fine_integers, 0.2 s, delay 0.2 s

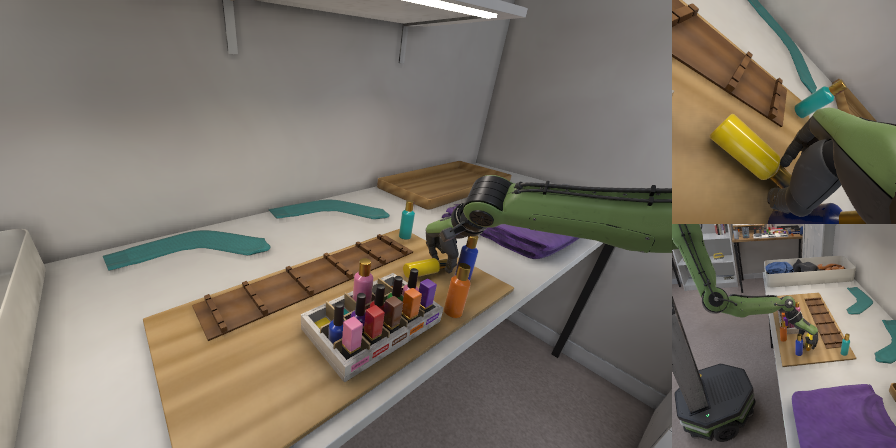R 443 -471 33, -13 -18 -97, 83 -56 0, 17, tips 15 24 124, 15 69 125, 6 44 74, -10 40 66. Base. Camera 306 155 418, 51 -74 -45, -81 -58 3
44306,-47123,3306,26666,14241,-3040,1711,1480,2441,12409,1500,6923,12534,647,4382,7450,-1021,4012,6615,0,0,0

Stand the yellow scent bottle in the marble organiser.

44304,-47135,3317,26660,14235,-3042,770,1488,3119,12412,1508,6152,12544,641,4383,7443,-1023,4011,6625,1,0,-1
